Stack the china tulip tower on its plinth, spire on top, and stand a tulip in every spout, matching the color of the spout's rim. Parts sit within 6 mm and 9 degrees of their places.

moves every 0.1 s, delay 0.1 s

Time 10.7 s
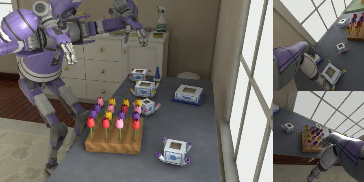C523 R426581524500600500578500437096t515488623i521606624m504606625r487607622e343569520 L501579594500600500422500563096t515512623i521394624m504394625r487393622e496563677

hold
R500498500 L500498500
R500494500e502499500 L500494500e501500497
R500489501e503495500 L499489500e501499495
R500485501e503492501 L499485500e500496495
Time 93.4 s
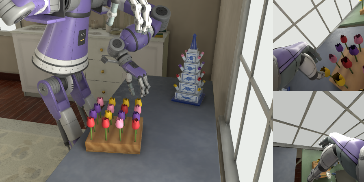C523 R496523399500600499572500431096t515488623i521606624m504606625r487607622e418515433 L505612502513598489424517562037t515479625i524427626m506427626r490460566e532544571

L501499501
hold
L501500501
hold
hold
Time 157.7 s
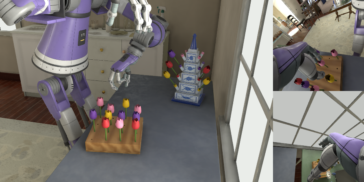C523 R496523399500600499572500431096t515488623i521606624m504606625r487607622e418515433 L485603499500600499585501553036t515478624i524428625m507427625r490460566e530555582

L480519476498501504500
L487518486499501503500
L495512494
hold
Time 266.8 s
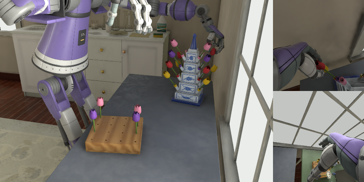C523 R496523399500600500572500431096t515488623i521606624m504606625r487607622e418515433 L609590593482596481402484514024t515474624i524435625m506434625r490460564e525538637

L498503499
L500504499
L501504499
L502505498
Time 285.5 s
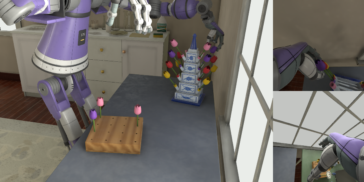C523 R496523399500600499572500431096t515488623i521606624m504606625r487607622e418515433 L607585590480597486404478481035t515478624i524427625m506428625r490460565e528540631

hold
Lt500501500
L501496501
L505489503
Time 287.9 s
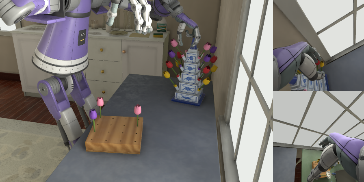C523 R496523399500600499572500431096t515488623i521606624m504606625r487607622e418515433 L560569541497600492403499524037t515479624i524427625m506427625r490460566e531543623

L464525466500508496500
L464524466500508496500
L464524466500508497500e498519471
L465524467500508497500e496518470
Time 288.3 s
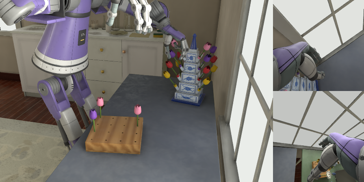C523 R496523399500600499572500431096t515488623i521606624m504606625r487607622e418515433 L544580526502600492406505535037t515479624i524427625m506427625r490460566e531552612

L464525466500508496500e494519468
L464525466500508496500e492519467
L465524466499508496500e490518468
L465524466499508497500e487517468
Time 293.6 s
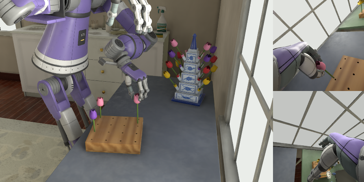C523 R496523399500600500572500431096t515488623i521606624m504606625r487607622e418515433 L504609487513598489423517562023t515474625i524435625m507437626r490460564e516571574

L506469505500499501500
L512463511501498502500e514485504
L522465521500496503500e519484516
L531470530500495504500e520486529
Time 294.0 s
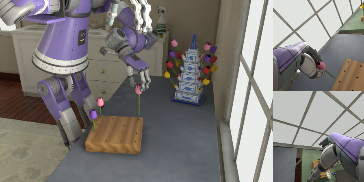C523 R496523399500600500572500431096t515488623i521606624m504606625r487607622e418515433 L506598489512599489422516561023t515474625i524436625m507437626r490460564e519567575

L536477536500494505500e517488536
L538478537500493506500e516486540
L537480536500493506500e513486539
L538479537500493505500e511484540
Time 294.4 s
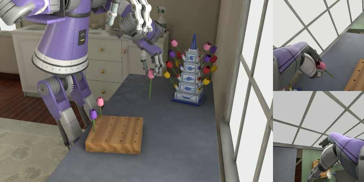C523 R496523399500600500572500431096t515488623i521606624m504606625r487607622e418515433 L520587503506599490416511554023t515474625i524436625m507437626r490460564e527561589

L537480536500493505500e508483539
L537480536500493505500e506482538
L538479537500493506500e504481538
L536480536500493505500e501481535
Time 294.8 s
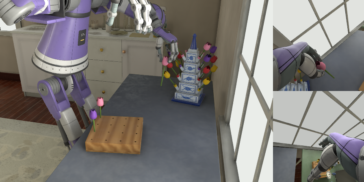C523 R496523399500600500572499431096t515488623i521606624m504606625r487607622e418515433 L537578519499599490411504545023t515474625i524436625m507437626r490460564e531554606

L537479536500493505500e499480534
L537480537500493505500e498481531
L538480537500493506500e498482528
L538480537500493506500e497482525
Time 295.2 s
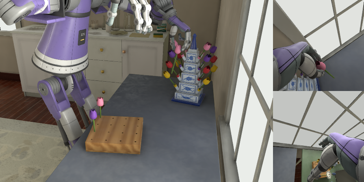C523 R496523399500600500572500431096t515488623i521606624m504606625r487607622e418515433 L552569534492599489407497536023t515474625i524436625m507437626r490460564e531546620

L538479537500493505500t500498499
L537479537499493505500
L538480537499493505500
L538481538500493505500
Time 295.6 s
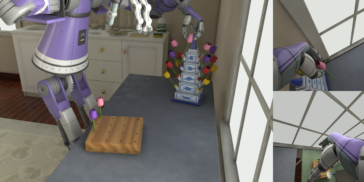C523 R496523399500600500572499431096t515488623i521606624m504606625r487607622e418515433 L568560550485598487404489526023t515474624i524436625m507437626r490460564e529539630

L537483537500493505500
L538484538500492505500
L538487538500493505500
L539489539500493505500
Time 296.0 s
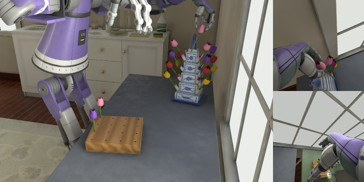C523 R496523399500600499572500431096t515488623i521606624m504606625r487607622e418515433 L584553566479596484403481516023t515474624i524436625m507437626r490460564e529533632

L539494539500493505500
L539500538500493505500
L539506538500493505500
L534511535501493504500
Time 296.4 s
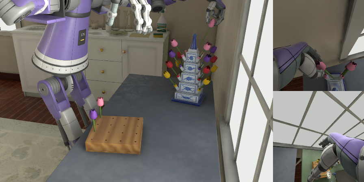C523 R496523399500600499572499431096t515488623i521606624m504606625r487607622e418515433 L601549582472594481404473506023t515474624i524436625m507437626r490460564e532529628

L519519523501495503500
L504524509
L496521501500499500500
L494514498e495506511
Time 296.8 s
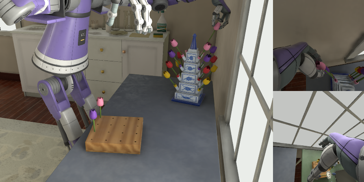C523 R496523399500600499572500431096t515488623i521606624m504606625r487607622e418515433 L610557592468593479405468500023t515474624i524436625m507437626r490460564e534528624

L496507498
hold
hold
hold
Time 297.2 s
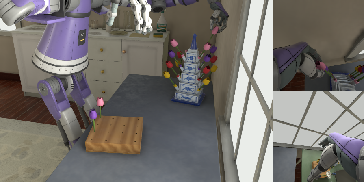C523 R496523399500600499572500431096t515488623i521606624m504606625r487607622e418515433 L608560592469593479405468499023t515474624i524436625m507437626r490460564e533530627

hold
L500502500501500500500
L500504500501500499500
L499506499
L499505500
L499504500
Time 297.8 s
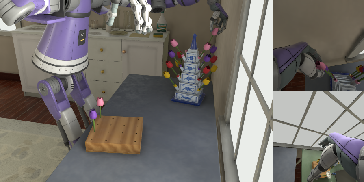C523 R496523399500600500572500431096t515488623i521606624m504606625r487607622e418515433 L608562591470593480405469499023t515474624i524436625m507437626r490460564e532530628

L498504500
L498503499
L498502499
L498503499
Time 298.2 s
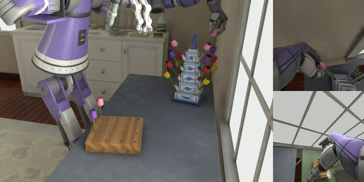C523 R496523399500600500572500431096t515488623i521606624m504606625r487607622e418515433 L607564591470593480405469499023t515474624i524436625m507437626r490460564e532531629

L498504499
L498504499
L499504499
L500505498
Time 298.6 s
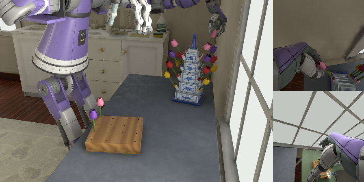C523 R496523399500600500572500431096t515488623i521606624m504606625r487607622e418515433 L606565591470593480405469499023t515474624i524436625m507437626r490460564e531532629

L501505498
L502505498
L501505498
L499505498
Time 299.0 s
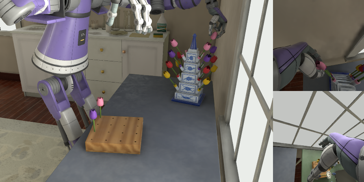C523 R496523399500600499572500431096t515488623i521606624m504606625r487607622e418515433 L607567590469593480405469499023t515474624i524436625m507437626r490460564e531533629

L498505499
L497504500
L497504499
L497504499
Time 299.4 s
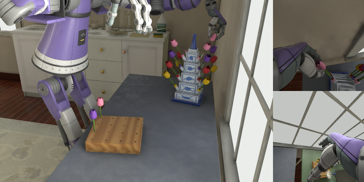C523 R496523399500600500572500431096t515488623i521606624m504606625r487607622e418515433 L606569590470593480405469499023t515474624i524436625m507437626r490460564e531534630

L497504499
L499502499
L500501499
hold
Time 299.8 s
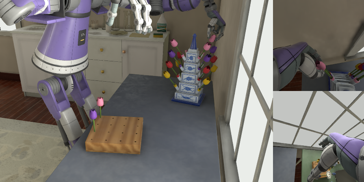C523 R496523399500600499572500431096t515488623i521606624m504606625r487607622e418515433 L605571589470593480405469499023t515474624i524436625m507437626r490460564e530535630

hold
Lt500499500
Lt500501500m500501500
Li500499500m500499500
Lt500502500i500498500m500498500
Lt500502500i500497500m500497500
Lt500503500i500496500m500496500
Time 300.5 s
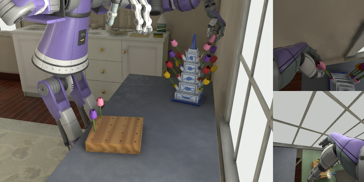C523 R496523399500600499572500431096t515488623i521606624m504606625r487607622e418515433 L605571589470593480405469499025t515475624i524435625m507436626r490460564e530535630

Lt500505500i500493500m500492500r500500501
Lt500502500i500495500m500493499
Lr500500502
hold
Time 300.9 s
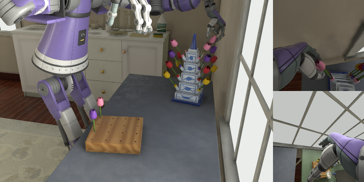C523 R496523399500600499572500431096t515488623i521606624m504606625r487607622e418515433 L605571589470593480405469499036t515479624i524428625m507429626r490460565e530535630

L499501500
hold
L502496501
L506489503
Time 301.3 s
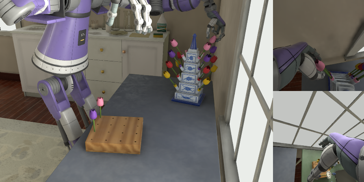C523 R496523399500600499572500431096t515488623i521606624m504606625r487607622e418515433 L605571589470593480405469499036t515479624i524428625m507427625r490460566e530535631

L507480500500502499500
L504471494500505499500
L493473483499510498500
L477485469498515497500m500501500
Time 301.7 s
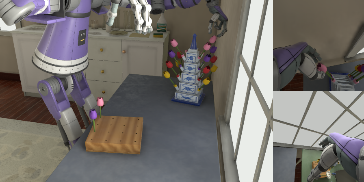C523 R496523399500600499572500431096t515488623i521606624m504606625r487607622e418515433 L607563589470593480405470502036t515479624i524428625m507427625r490460566e532532628

L466495461497518497500
L464498459497519497500
L464498459497518497500
L464498459497519498500e498505501
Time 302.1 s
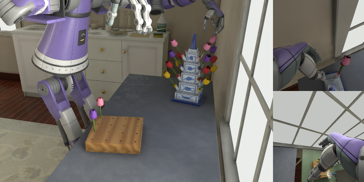C523 R496523399500600500572500431096t515488623i521606624m504606625r487607622e418515433 L595558574470594485407475527036t515479624i524428625m507428625r490460566e530534630

L463498458496519498500
L465498460496518497500
L464499459497519497500
L464498458497520497500
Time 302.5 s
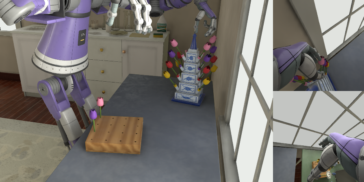C523 R496523399500600499572500431096t515488623i521606624m504606625r487607622e418515433 L579558557471595489417481552036t515479624i524428625m507428625r490460566e530537629

L464499459497519497500
L464500460497518497500
L462502461497518498500
L461504462497519498500
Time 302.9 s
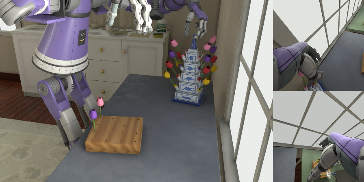C523 R496523399500600499572500431096t515488623i521606624m504606625r487607622e418515433 L563557540473596493434487574036t515479624i524428625m507428625r490460566e532541622

L460507464497519497500
L459509465496519497500e502510481
L459511467496518497500e501510481
L459514469497518497500
